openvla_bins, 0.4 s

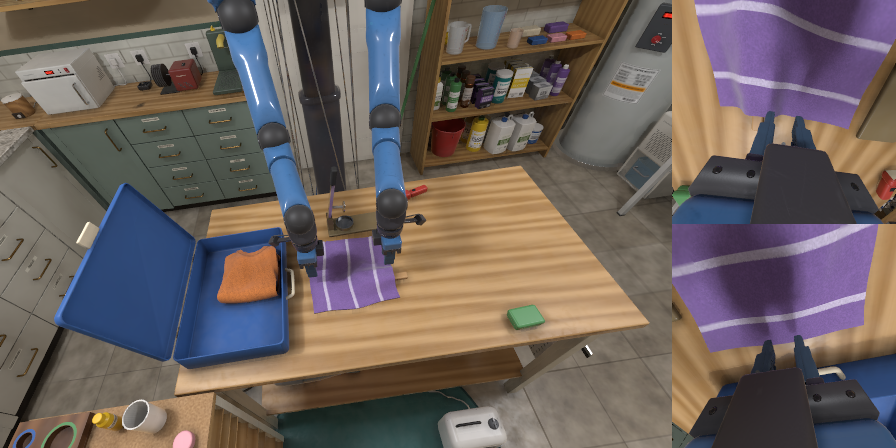R -72 134 938, 9 65 75, 8 75 -66, 30. L 156 95 928, 8 65 76, -9 -75 66, 27. Base. Camera 837, -8 -65 -75

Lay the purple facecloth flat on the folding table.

129 133 133 128 128 128 80 129 135 135 128 128 128 74 128 128 128
